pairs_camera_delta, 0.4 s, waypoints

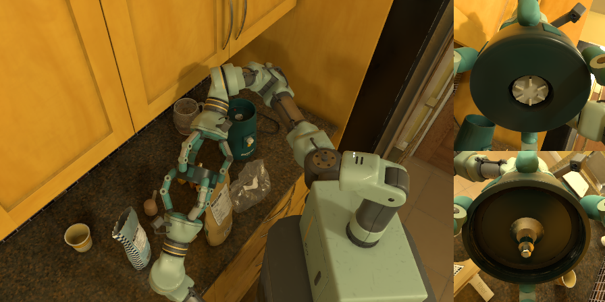R -73 49 947, -28 95 -10, -96 -27 7, 97, tips 0 -60 147, 50 26 147, -47 25 147. L -77 73 943, 28 -95 10, 44 4 -90, 97, tips 0 57 146, 48 -28 146, -49 -28 146. Base. Camera 2105, 1 -62 -78

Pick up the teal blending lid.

R: position x=+0 y=+0 z=+0 rotation rx=+0.0 ry=+0.1 rz=+0.0 grip=-12 thumb thumb_x=+0 thumb_y=-1 thumb_z=+0 index index_x=+1 index_y=+0 index_z=+0 middle middle_x=-1 middle_y=+0 middle_z=+0 | L: position x=+0 y=+0 z=-1 rotation rx=+0.1 ry=-0.1 rz=+0.0 grip=-15 thumb thumb_x=+0 thumb_y=-29 thumb_z=-4 index index_x=-38 index_y=+20 index_z=-10 middle middle_x=+39 middle_y=+21 middle_z=-10 | base forward=+0 left=+0 turn_left=+0.0
